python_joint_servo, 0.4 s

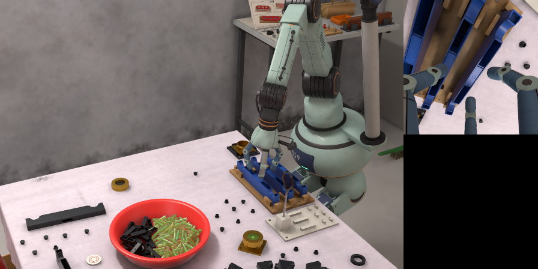R joints -34 13 107 -15 46 46, 402 247 79, 10 0 -99, 99 -4 10, 64, tips 0 -47 147, 31 18 147, -31 18 147. Torso joints 85. Base. Camera 1342 1534 1068, -43 -76 -48, -87 48 1
arm.servo_j([-0.598, 0.226, 1.860, -0.261, 0.799, 0.794])
arm.gripper.move(0.064)
arm.move_thumb(0.000, -0.047, 0.147)
arm.move_index(0.031, 0.018, 0.147)
arm.move_middle(-0.031, 0.018, 0.147)
torso.move(0.085)
base.move(0.000, 0.000, 0.000)

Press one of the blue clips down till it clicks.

arm.servo_j([-0.613, 0.216, 1.895, -0.321, 0.753, 0.855])
arm.gripper.move(0.028)
arm.move_thumb(0.000, -0.027, 0.147)
arm.move_index(0.017, 0.010, 0.147)
arm.move_middle(-0.017, 0.010, 0.147)
